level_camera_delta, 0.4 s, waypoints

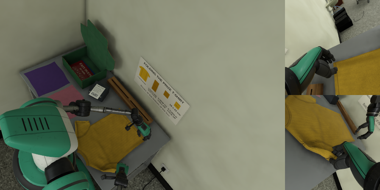R 138 1510 383, 0 100 -1, 11 1 99, 0, tips 15 45 122, 20 58 125, 4 55 124, -13 53 122, -27 55 109. L 288 1477 623, 3 100 -3, -83 4 56, 22, tips 15 -29 124, 21 -66 125, 4 -66 125, -13 -67 122, -27 -69 110. Base. Camera 1534, 16 82 54, 98 -19 0

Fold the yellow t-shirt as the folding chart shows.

R500500500500501500500t504526486i500484494m501494497r500501500l500501500 L512527490503500503501t499502501i500500501m500499501r500500500l500499500 B500500500
